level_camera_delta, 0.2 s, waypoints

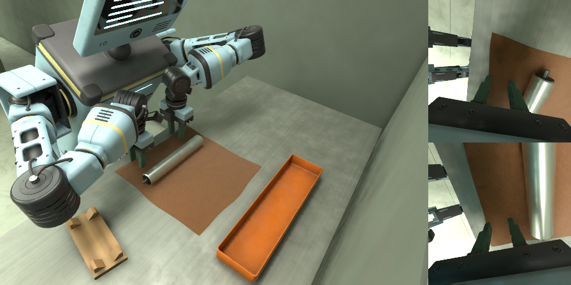R -189 643 651, 0 100 -1, 81 0 -59, 34. L -82 642 797, 0 100 1, 81 1 -59, 34. Base. Camera 667, 5 64 76, 100 -8 0

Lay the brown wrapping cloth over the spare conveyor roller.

R499504501500500500500 L501504499 B500500500
